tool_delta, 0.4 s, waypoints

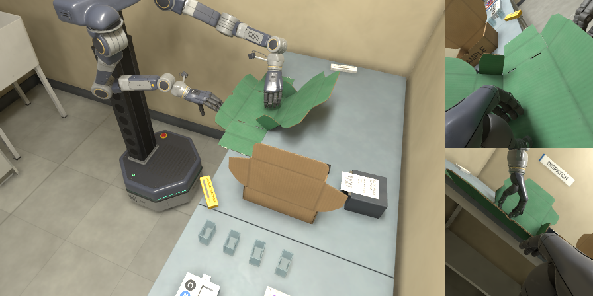R -41 923 1053, 49 86 -14, 83 -51 -24, 96, tips 15 -12 123, 21 106 124, 4 103 127, -13 107 121, -28 103 103. L 203 884 1069, 6 100 2, 19 -3 98, 37, tips 15 -21 125, 21 -72 126, 4 -73 125, -12 -73 122, -27 -75 109. Base. Camera 1783, 0 74 67, 100 0 0

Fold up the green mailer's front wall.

R494558467521500500499t500500500i500501500m500507498r500499500l499501500 L502501521495500500510t500500500i501480501m500500500r500500500l500500500 B500500500
